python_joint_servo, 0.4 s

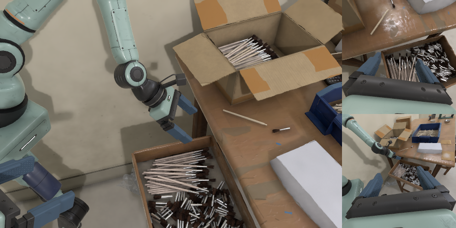R joints -22 3 -28 113 56 65 60, 340 -81 1041, 19 89 -41, 98 -20 1, 94. L joints 54 27 44 128 39 -39 117, 395 341 793, 63 25 -73, 31 -95 -6, 94. Torso joints 271. Camera 656 -250 1518, -32 60 -73, 88 48 0
right.servo_j([-0.377, 0.060, -0.494, 1.967, 0.980, 1.131, 1.050])
right.gripper.move(0.094)
left.servo_j([0.951, 0.468, 0.759, 2.228, 0.688, -0.681, 2.037])
left.gripper.move(0.094)
torso.move(0.271)

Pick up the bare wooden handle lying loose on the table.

left.servo_j([0.781, 0.643, 0.766, 2.149, 0.615, -1.157, 2.211])
